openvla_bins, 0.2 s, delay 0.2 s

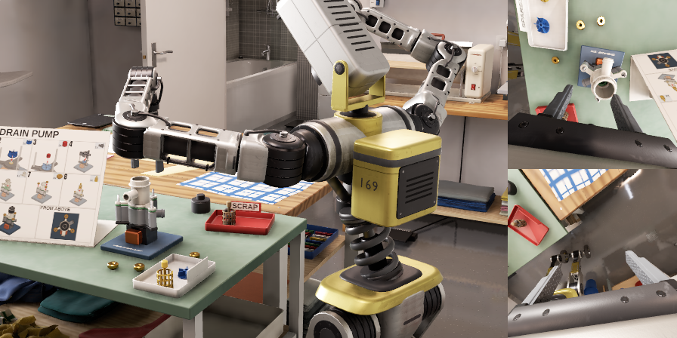R 257 -228 2060, 0 96 27, 74 -18 65, 110. L -258 -9 1813, 1 96 27, -85 -14 51, 66. Base. Camera 704, 0 -96 -27

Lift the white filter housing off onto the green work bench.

128 128 128 128 128 128 255 127 129 129 128 128 128 153 128 128 128
